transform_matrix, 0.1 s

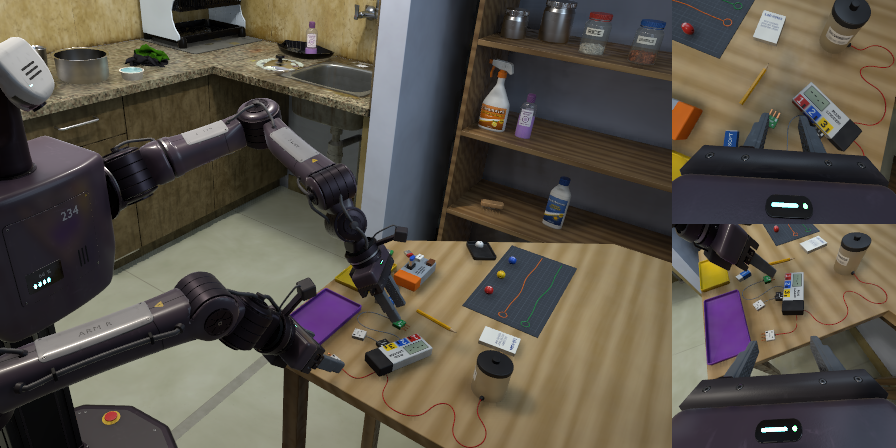R 585 146 89, 27 69 -67, 92 -40 -3, 75. L 637 362 60, 56 11 -82, 20 -98 0, 42. Camera 913 -496 754, -38 78 -50, 88 47 6
right matrix: 0.291 0.917 0.271 0.585 0.610 -0.397 0.686 0.146 0.737 -0.034 -0.675 0.089; gripper: 0.075
left matrix: 0.801 0.204 0.563 0.637 0.169 -0.979 0.114 0.362 0.574 0.003 -0.819 0.060; gripper: 0.042

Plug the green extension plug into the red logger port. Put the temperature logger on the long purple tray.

right matrix: 0.333 0.891 0.308 0.610 0.624 -0.453 0.637 0.183 0.707 -0.020 -0.707 0.079
left matrix: 0.807 0.057 0.588 0.629 0.048 -0.998 0.030 0.372 0.589 0.004 -0.808 0.061
